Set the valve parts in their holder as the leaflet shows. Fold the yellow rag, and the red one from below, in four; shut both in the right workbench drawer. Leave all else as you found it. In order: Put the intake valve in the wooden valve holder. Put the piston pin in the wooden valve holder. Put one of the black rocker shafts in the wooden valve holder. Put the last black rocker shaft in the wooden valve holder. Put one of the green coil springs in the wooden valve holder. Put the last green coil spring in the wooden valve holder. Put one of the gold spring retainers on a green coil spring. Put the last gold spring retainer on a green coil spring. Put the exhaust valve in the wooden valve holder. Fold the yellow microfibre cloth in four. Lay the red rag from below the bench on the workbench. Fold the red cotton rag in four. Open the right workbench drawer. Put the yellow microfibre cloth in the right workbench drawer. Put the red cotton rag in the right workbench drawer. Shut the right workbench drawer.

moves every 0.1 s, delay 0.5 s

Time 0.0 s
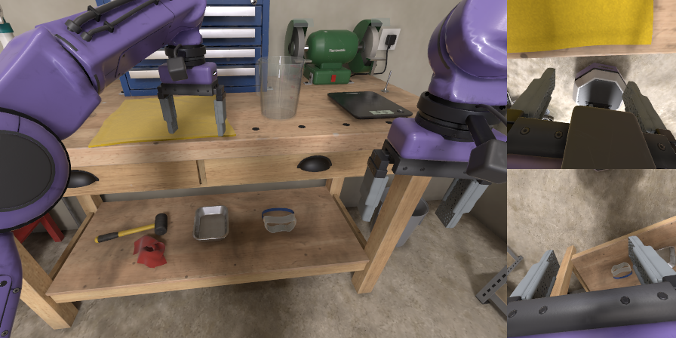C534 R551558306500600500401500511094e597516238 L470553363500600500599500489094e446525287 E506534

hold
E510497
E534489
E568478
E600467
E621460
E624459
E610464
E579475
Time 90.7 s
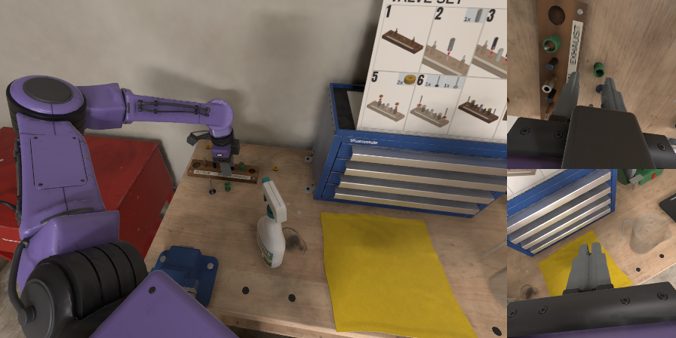C548 R606569284538564567587501450004e621560175 L478647376503600500487501401033e418554330 E535548

hold
L500502500
hold
hold
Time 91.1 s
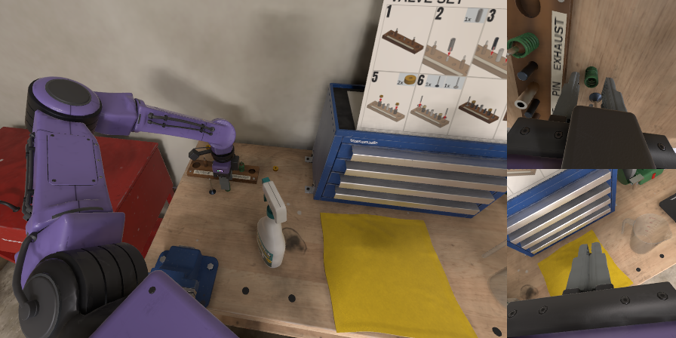C548 R606569283538564567587500450004e621560175 L477658374500600500487500401033e422556332 E535548

L500500500500500500496
hold
L500500500500500500496
hold
L500500500500500500496
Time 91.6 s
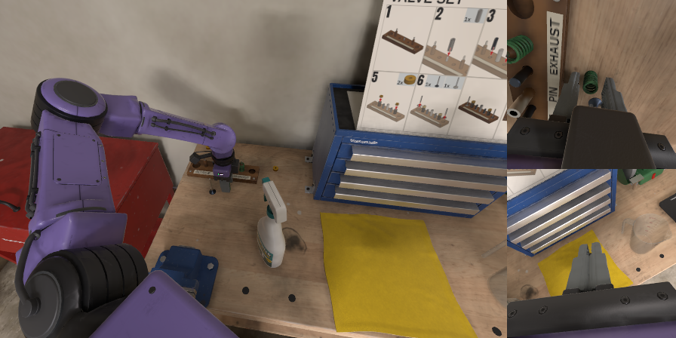C548 R606569284538564567587500450004e621560175 L477660374500600500487500401033e422557333 E535548

hold
L500500500500500500496
hold
hold
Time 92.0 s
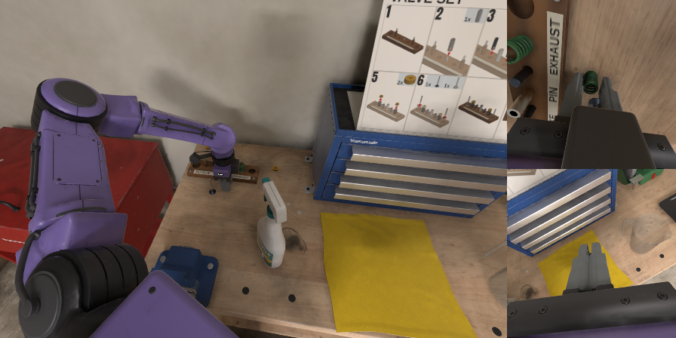C548 R606569284538564567587500450004e621560175 L477660374500600500487500401025e422557333 E535548

hold
L500499500500500500496
hold
hold
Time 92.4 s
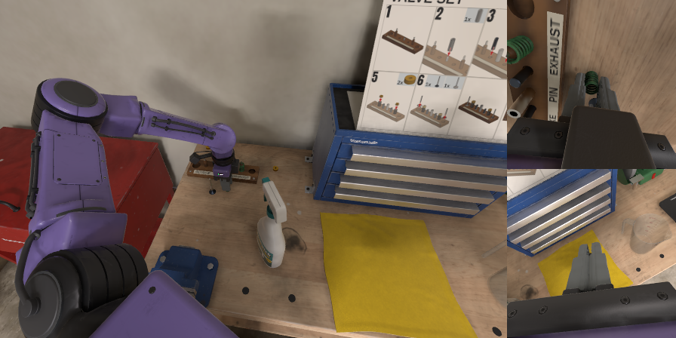C548 R606569284538564567587500450004e621560175 L477660374500600500487500401019e422557333 E535548

hold
L500491499e494500497
L500480500
L500465500
L499454500
L498449502
L495451505e486490488
L486463514e488496491
L478476525e491502495
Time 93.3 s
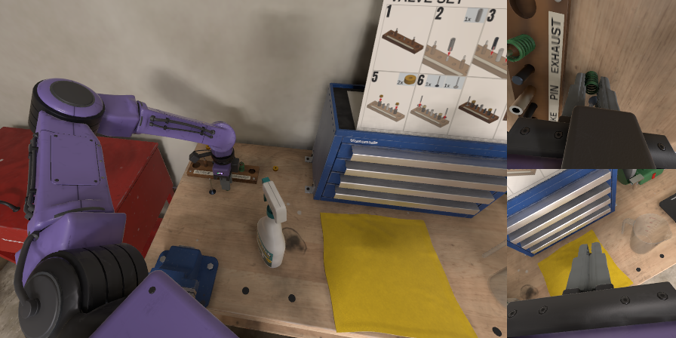C548 R606569283538564567587501450004e620560175 L477658374500600500487500401019e421556332 E535548

L469488534e494505498
L465494540e498507501
L462498542
L463499541
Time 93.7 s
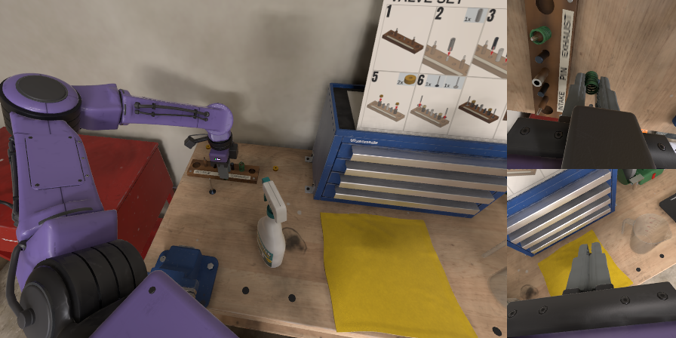C548 R606569284538564567587501450004e621560175 L476642375500600500487500401019e416552328 E535548

L468503535501501501500
L475507527
L485512516
L493514508
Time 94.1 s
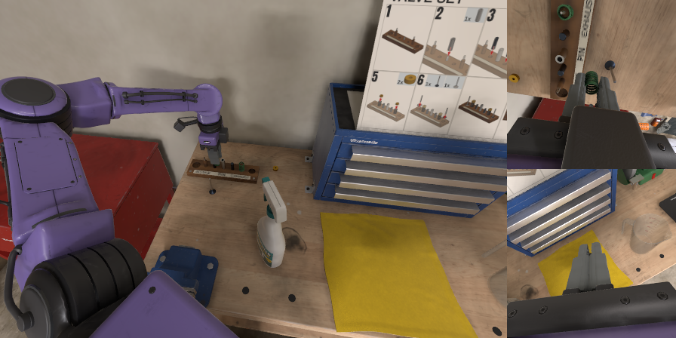C548 R606569284538564567587501450004e621560175 L468636384500600499486499401019e413553327 E535548

L498511503
hold
hold
hold
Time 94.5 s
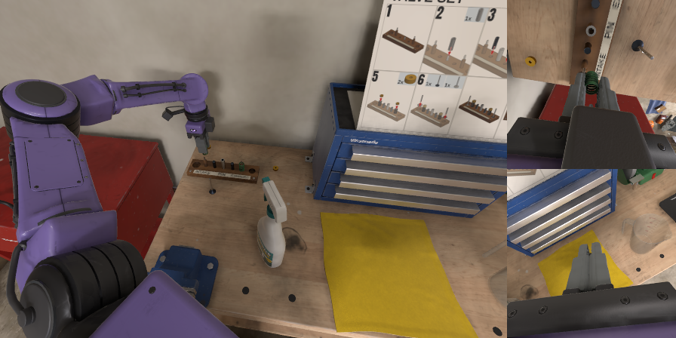C548 R606569283538564567587501450004e621559175 L457637396500600499486499401019e415555329 E535548

L500500499
L500501499
L500502499
L500504499
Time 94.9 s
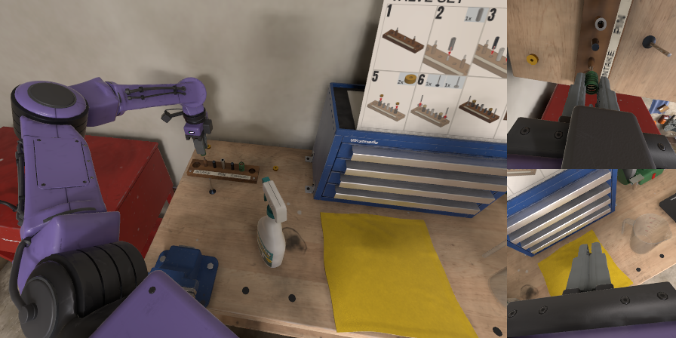C548 R606569284538564567587500450004e621559175 L455641399500600500486500401019e417556330 E535548

L500506499
L501507499500499499500
L501508500
L500508500
L500508500
L500507500
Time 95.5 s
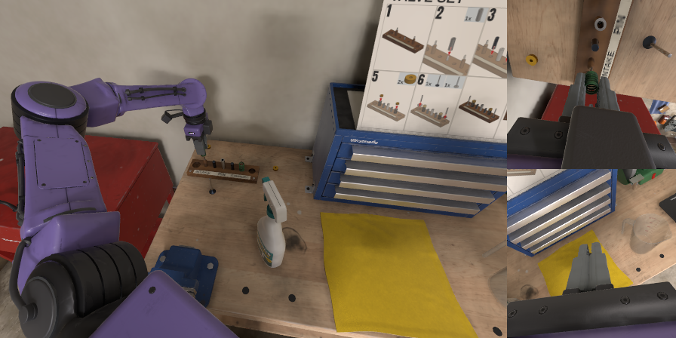C548 R606569284538564567587500450004e621559175 L455641398500600500486500401019e417556330 E535548

L500507500
L500507499
L500507499
L500507500
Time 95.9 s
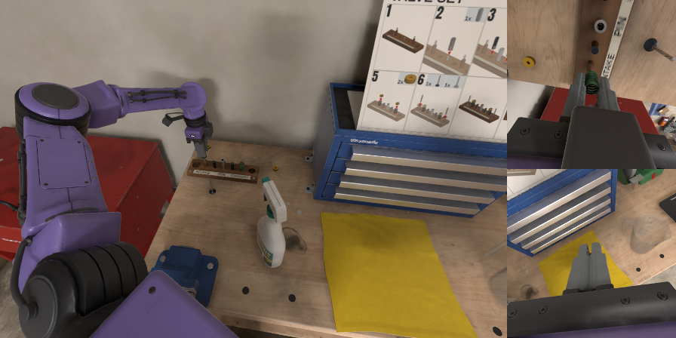C548 R606569284538564567587500450004e621559175 L455644398500600500487500401019e417557331 E535548

L500507500
L500507500
L500507500
L500508499
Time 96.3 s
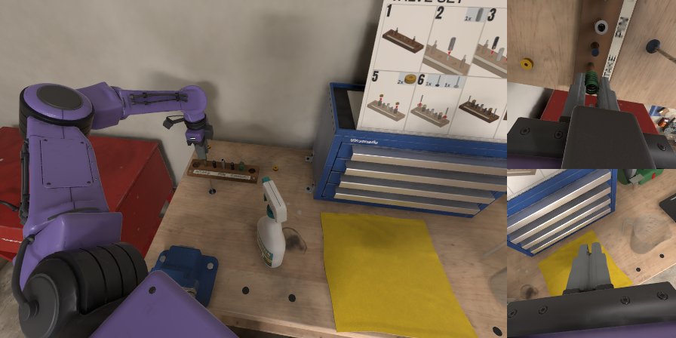C548 R606569284538564567587500450004e621559175 L455646398500600500487500401019e418558331 E535548

L500508499
L500508499
L500508499
L500507499
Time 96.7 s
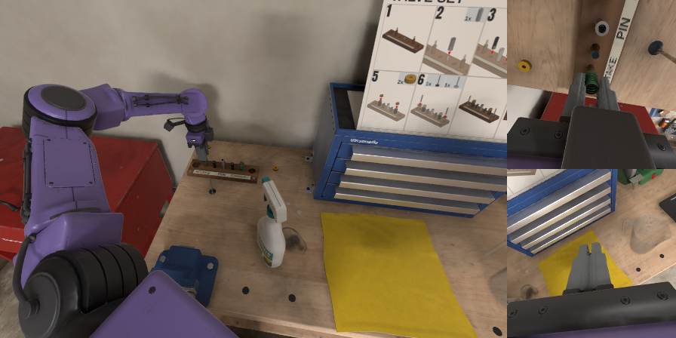C548 R606569284538564567587500450004e621559175 L455648398500600500487500401019e418558331 E535548

L500507499
L500507499
L500507499
L500506499
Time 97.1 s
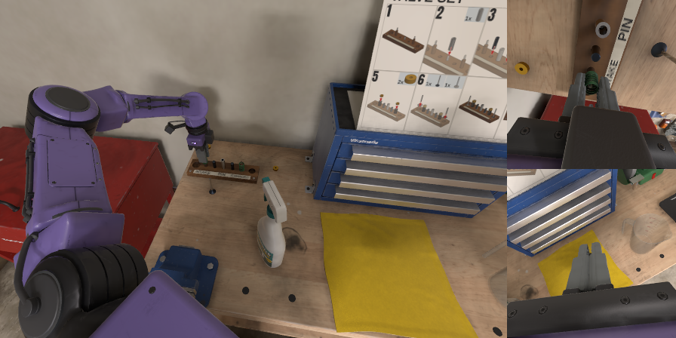C548 R606569283538564567587500450004e621559175 L455651398500600500487500401019e419559332 E535548

L500504499
L500503499
hold
hold
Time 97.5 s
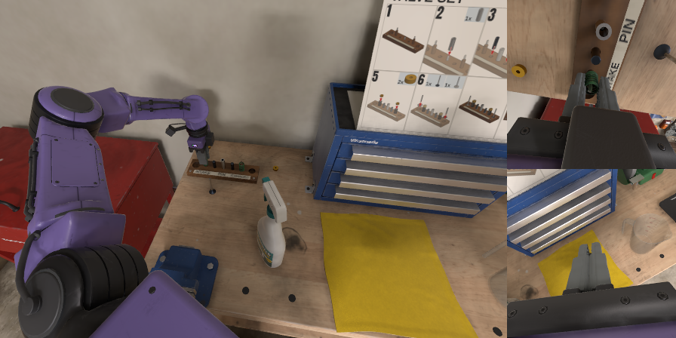C548 R606569283538564567587500450004e621559175 L455654398501600500487500401019e420560333 E535548

hold
L500500499500500500514
hold
hold
